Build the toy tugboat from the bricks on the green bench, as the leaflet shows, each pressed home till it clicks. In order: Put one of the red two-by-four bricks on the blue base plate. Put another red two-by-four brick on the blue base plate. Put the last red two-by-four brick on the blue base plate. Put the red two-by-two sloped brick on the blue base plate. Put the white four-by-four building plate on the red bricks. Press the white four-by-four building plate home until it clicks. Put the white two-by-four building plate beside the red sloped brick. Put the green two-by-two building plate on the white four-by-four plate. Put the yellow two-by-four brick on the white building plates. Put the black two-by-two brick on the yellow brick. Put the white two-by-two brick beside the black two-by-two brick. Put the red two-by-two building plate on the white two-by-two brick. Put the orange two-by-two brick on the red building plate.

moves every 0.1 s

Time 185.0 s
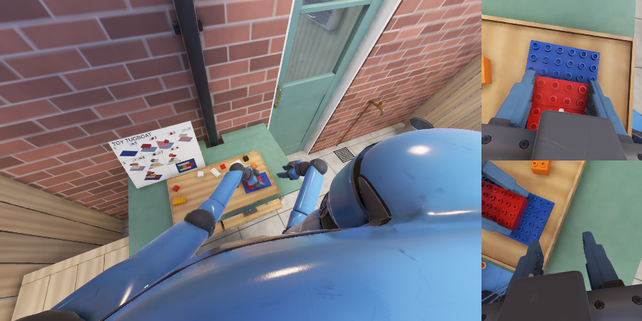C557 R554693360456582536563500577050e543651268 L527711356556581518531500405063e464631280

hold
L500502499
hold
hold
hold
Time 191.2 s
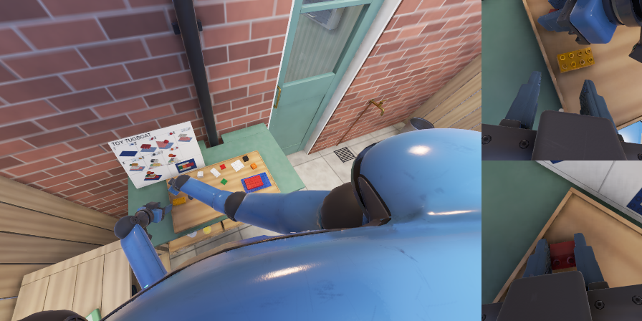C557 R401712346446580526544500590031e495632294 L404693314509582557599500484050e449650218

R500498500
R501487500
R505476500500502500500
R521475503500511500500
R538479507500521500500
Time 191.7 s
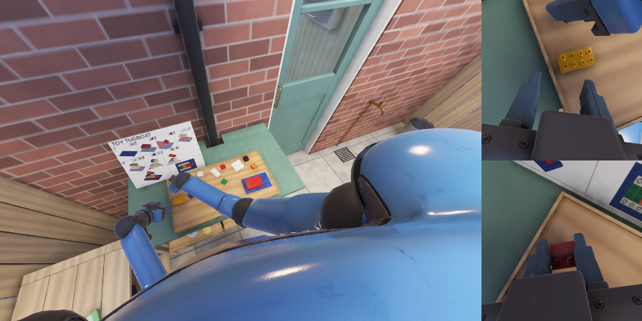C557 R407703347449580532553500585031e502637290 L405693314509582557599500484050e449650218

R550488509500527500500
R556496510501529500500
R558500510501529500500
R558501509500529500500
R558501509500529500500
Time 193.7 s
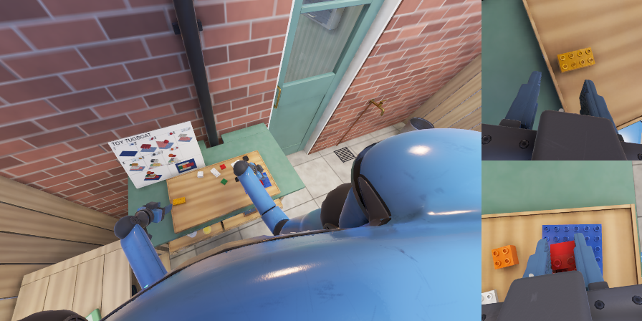C557 R532702359554580525542500409031e538650274 L404693314509582557599500484050e449650218

R524515499500516500500
R506517498500508499500
R499512499
R498505500500501500500
hold
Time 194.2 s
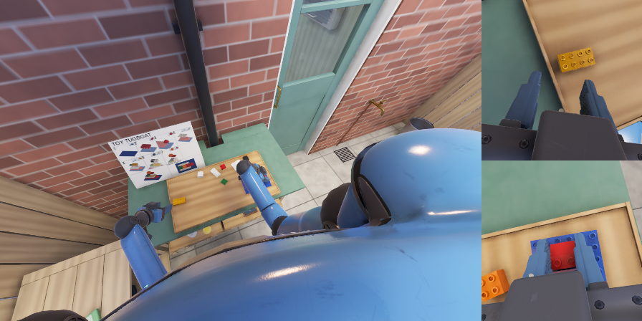C557 R535708359558580518531500405031e537650277 L405693314509582557599500484050e449650218

hold
R501500500
hold
hold
hold
R498501499
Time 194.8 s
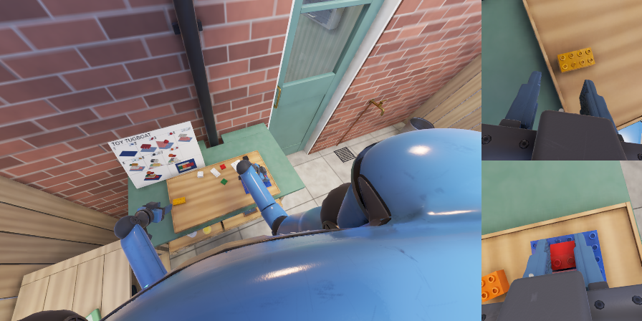C557 R535708359557580518531500405031e537650277 L404693314509582557599500484050e449650218

R497501498
R497501498
R499502499
R500503500
R500503500
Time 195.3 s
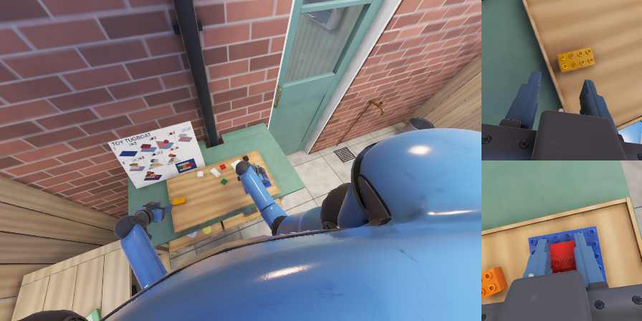C557 R534709358557580518531500405031e537650277 L404693314509582557599500484050e449650218

R500505500
R500508500
R500511500499500501500
R500511500
hold
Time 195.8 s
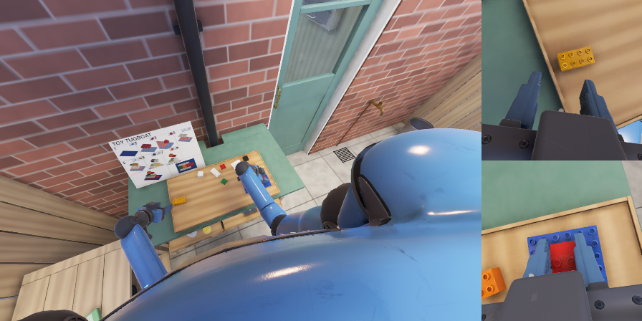C557 R534710359558579519531500405031e536650279 L404693314509582557599500484050e449650219

R500510500
R500506500
R500502500499500501500
R500501500
hold
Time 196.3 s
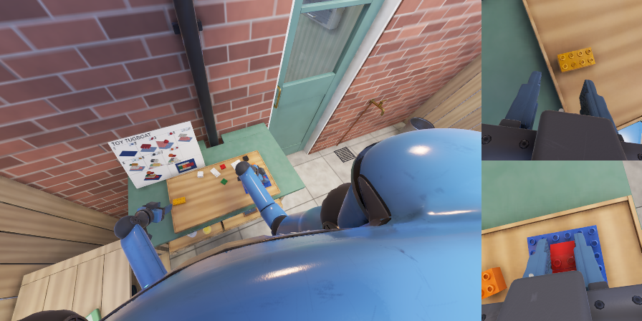C557 R534710358558580518530500405031e536650277 L404693314509582557599500484050e449650218

hold
hold
R500500500500500500500
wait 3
R500500500500500500512
hold
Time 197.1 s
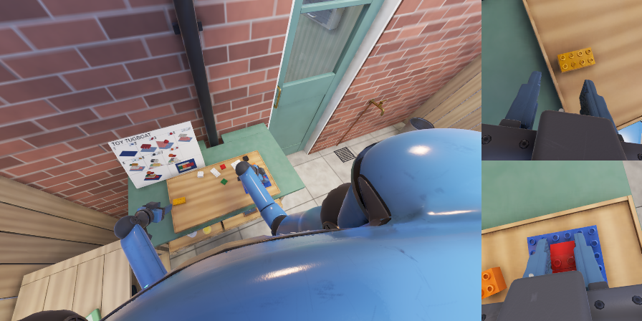C557 R534710358558580518530500405031e536650277 L404693314509582557599500484050e449650218

hold
hold
R500495500
R498484501
R489477504500498500529
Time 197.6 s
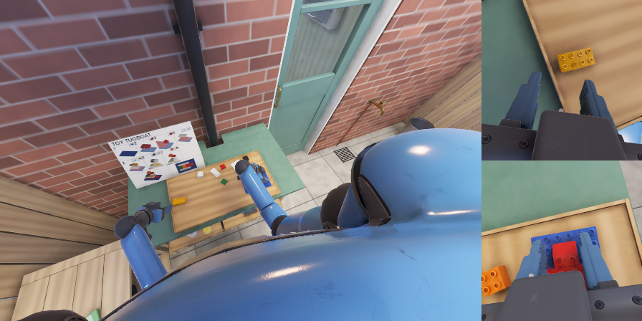C557 R533706359557580518531500405049e536650277 L404693314509582557599500484050e449650218

R472479512500495501500
R458485520500493501500
R451492523500492500500
R449498524499491500500
R449500524499491501500
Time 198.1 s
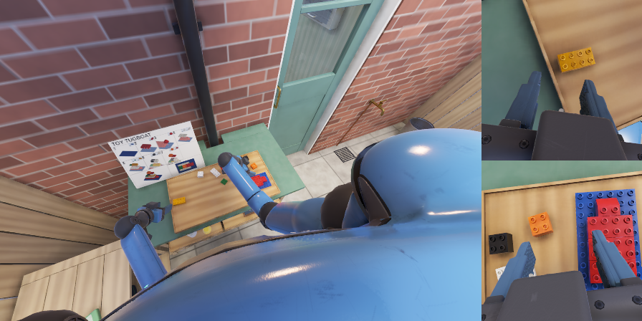C557 R510700370554580526544499410072e526646289 L405693314509582557599500484050e449650218

R450500523500492501500
R453501521500492501500
R460504518500493501500
R473508512500495501500
R485509507500496501500
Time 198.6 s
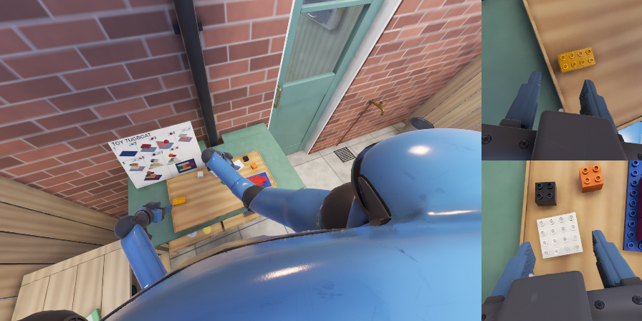C557 R490702379550580532554499416072e511637302 L405693314509582557599500484050e449650218

R493506503
R498502501500499501500
hold
hold
R500500500
hold
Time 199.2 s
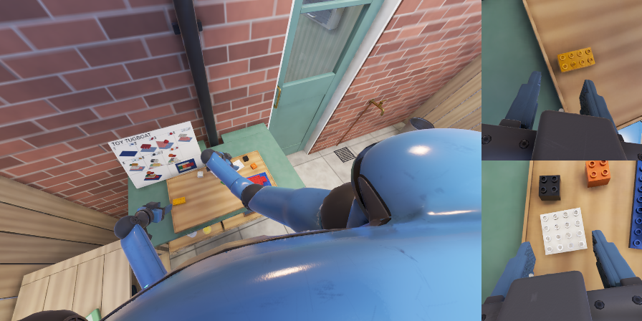C557 R488704380549581533556500417072e510636303 L404693314509582557599500484050e449650218

hold
hold
R508507504
R516515509
R517519510
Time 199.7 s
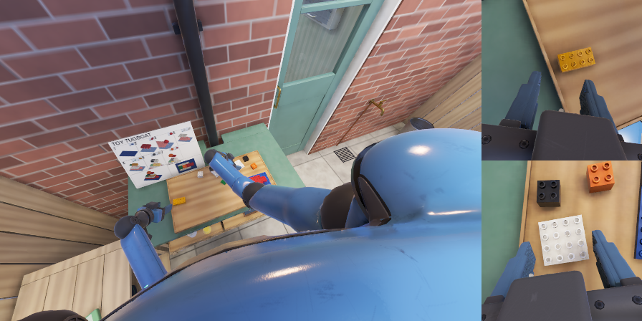C557 R492708383549581533556500417072e511636304 L405693314509582557599500484050e449650218

R514519509
R508513506
R502506503500500500460
R500502500500500500460
R500500499500500500460
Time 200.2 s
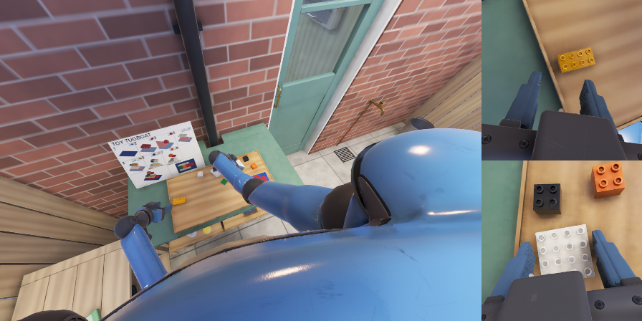C557 R495714385549581533556499417071e511634307 L405693314509582557599500484050e449650218

hold
R500499500500500500460
R500499500500500500490
R500498500500500500490
R501489499500500500490
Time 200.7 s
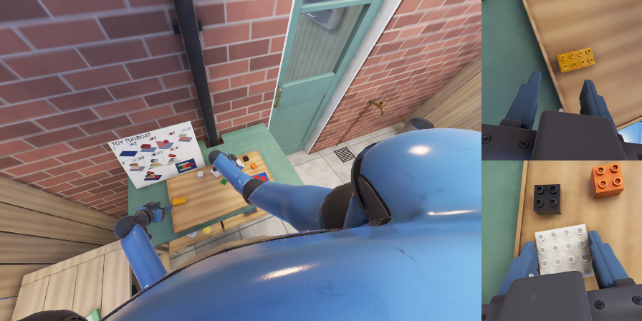C557 R495713385549581533556500417063e511634307 L404693314509582557599500484050e449650218

R502479497500498500500
R505478493500490500500
R508481488500481500500
R512485482501474500500
R514489479501472500500
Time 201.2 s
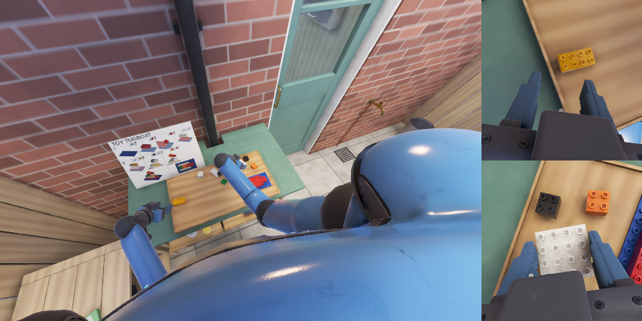C557 R499702378536581546579500438063e524645291 L405693314509582557599500484050e449650218

R514493477500471499500
R514496476500470499500
R514497476501471500500
R513498476501471500500
R513499475500471500500
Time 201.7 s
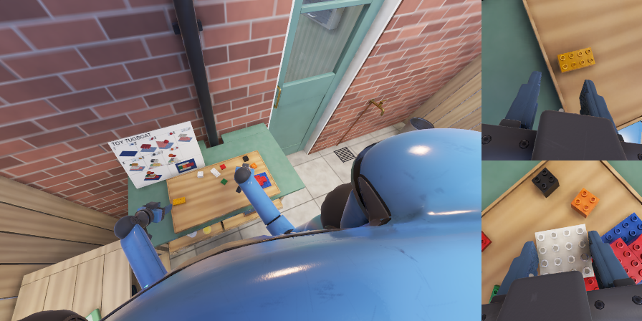C557 R506700365506581558599500489063e543651265 L404693314509582557599500484050e449650218

R514500474500471500500
R513502475500473500500
R511504478500476500500
R507507486500484500500
R504510493501492500500
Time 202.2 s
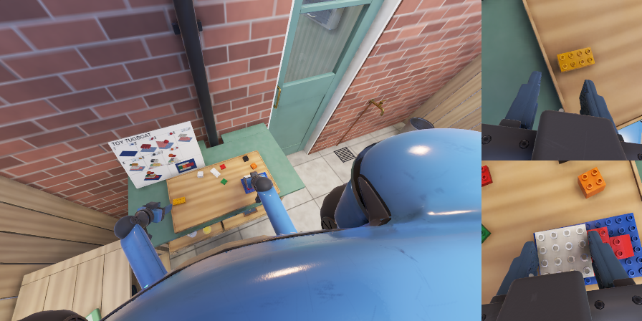C557 R511703355482581556596501529063e549648247 L404693314509582557599500484050e449650218

R501510497500497499500
R500505499
R500501500
R501501499
hold
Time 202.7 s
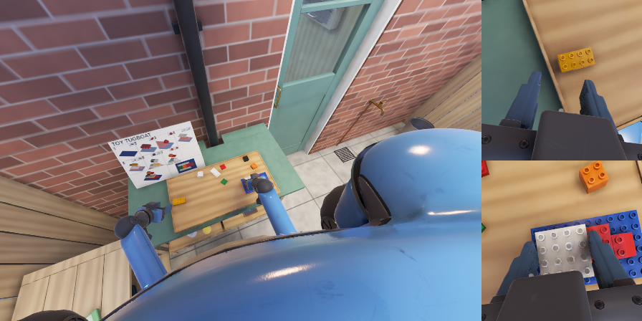C557 R512705354482581556595500531063e549648246 L404693314509582557599500484050e449650218

hold
hold
R500501500
R500503499
R500503499
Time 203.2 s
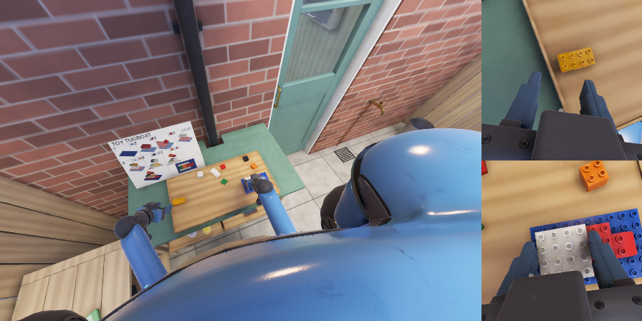C557 R512706353482581556595500531063e549648246 L405693314509582557599500484050e449650218

R500503499
R500506499
R500509499
hold
hold
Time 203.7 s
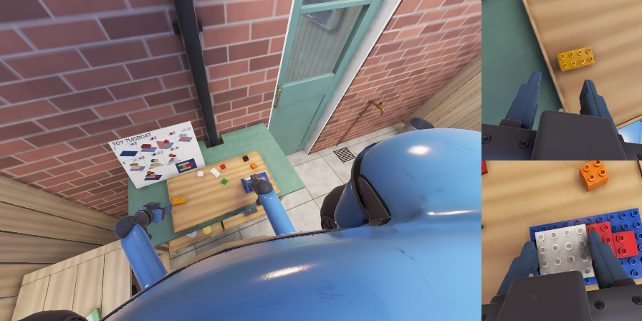C557 R512706354482580557595500531063e549648247 L404693314509582557599500484050e449650219

R501505499
R501502499
R500501499
hold
hold
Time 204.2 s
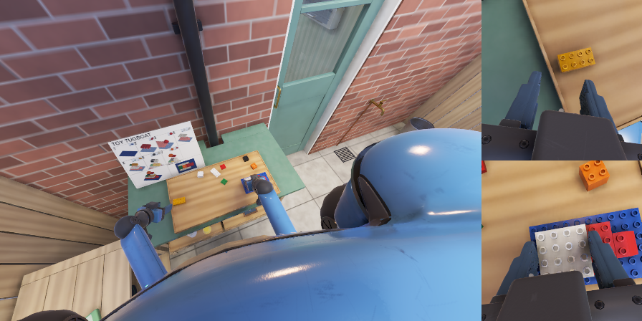C557 R512706353482581556595500531063e550648246 L404693314509582557599500484050e449650218

R500501499500500500510
hold
R500501500
hold
hold
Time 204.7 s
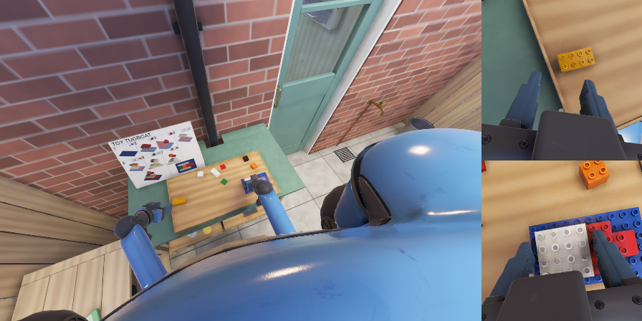C557 R512707353482581556595500531073e550648246 L404693314509582557599500484050e449650218

hold
R500495502
R498488506
R497488507500500500465
hold
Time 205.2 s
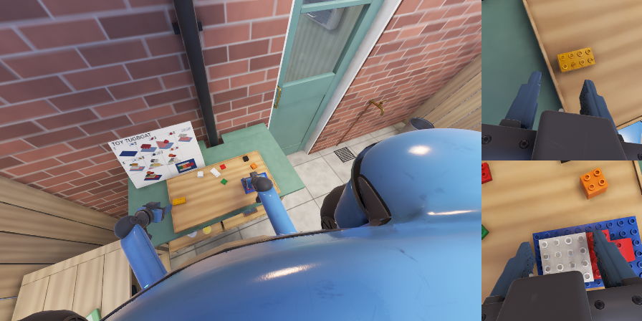C557 R511703355482581556595500531073e549648247 L404693314509582557599500484050e449650218

hold
hold
hold
hold
hold
hold
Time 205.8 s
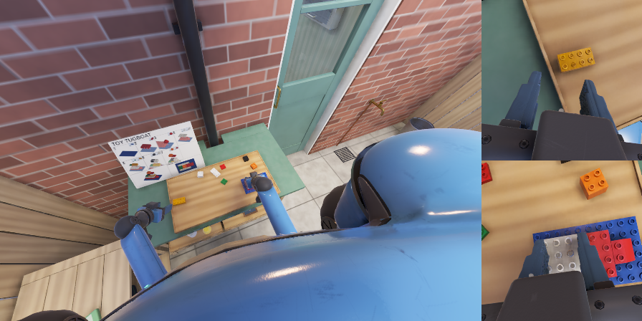C557 R511703355482581556595500531038e549649248 L404693314509582557599500484050e449650218

R500501500
R500502500
R500506500
R500513500
R501518499
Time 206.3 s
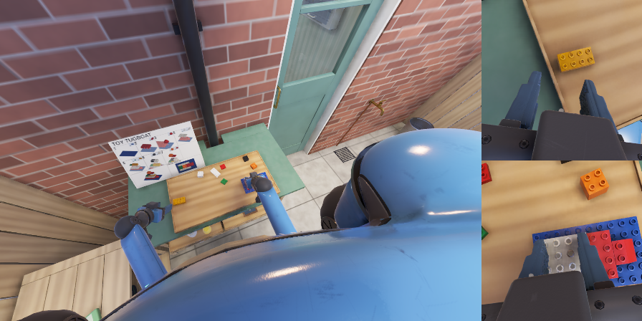C557 R511704357482580558595500531038e549649249 L404693314509582557599500484050e449650219

R501523499
R501525499
hold
R501516499
R501503499
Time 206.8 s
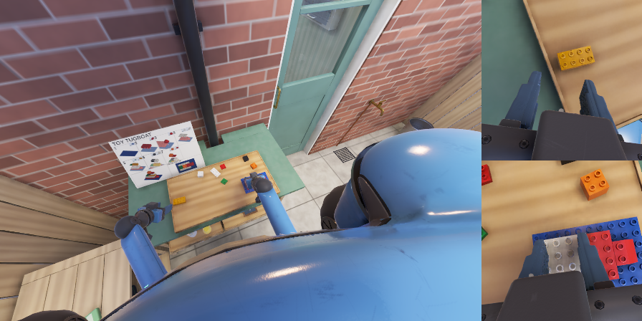C557 R511704357481579558595500531038e549648248 L404693314509582557599500484050e449650219

R502496496
R503494491
R503495489
R503501492
R501508496
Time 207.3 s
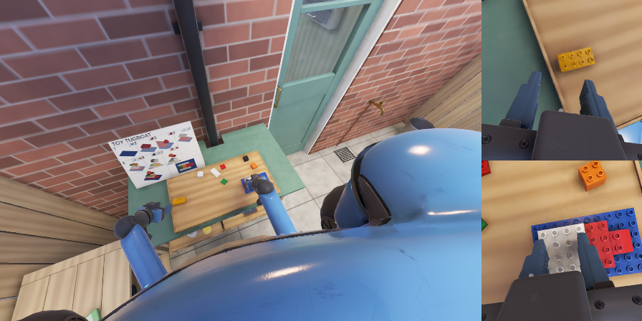C557 R512704353482581556595500531038e550648245 L404693314509582557599500484050e449650219

R500514500
R500518501
R500522500
R500524501
hold
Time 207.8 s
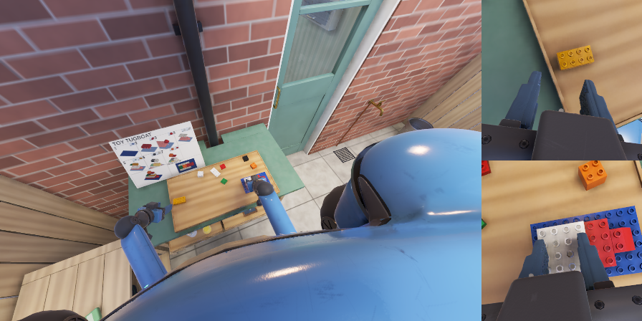C556 R512705354481579559595500531038e550648247 L404693315509582557599501484050e449650220

R500515501
R500502501
R500495501
R500494501
hold
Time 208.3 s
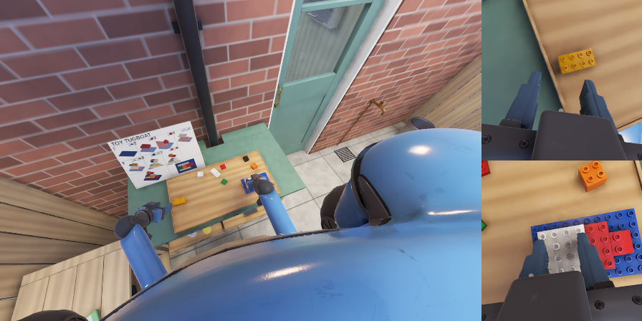C557 R512703351482581556595500531038e550648243 L405693313509582556599500484050e449650217

hold
hold
hold
hold
R500501503
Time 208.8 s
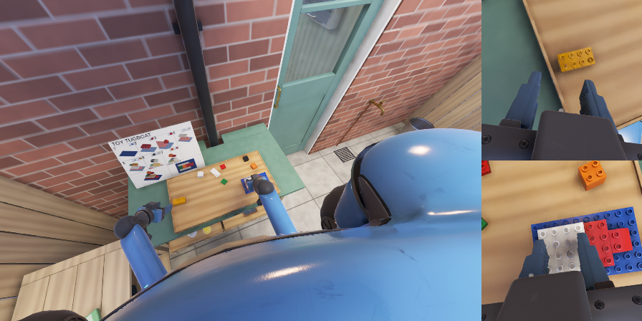C557 R512703352482581556595500531038e550648244 L404693314509582557599500484050e449650218

hold
hold
hold
R505492500 L508502508500502500526
R511485502500498500512 L516504518500505499500
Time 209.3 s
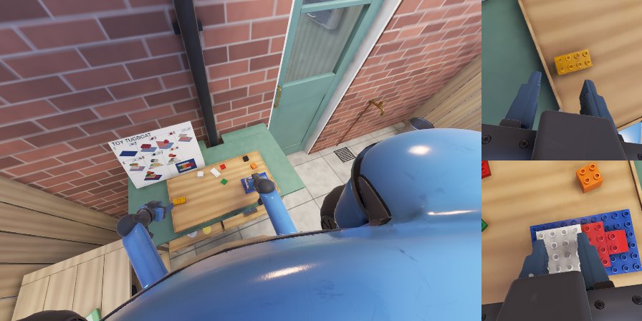C557 R514701353482581556595500531038e550648245 L407694317510582556598500482050e448650219

R523485505499492500500 L524505528501509499500
R534490508498487499500 L530506534501511500500
R540493509495484497500 L534507536500511500500
R543495508492482496500 L535507537501512500500
R543495508498482499500 L535507538501512500500
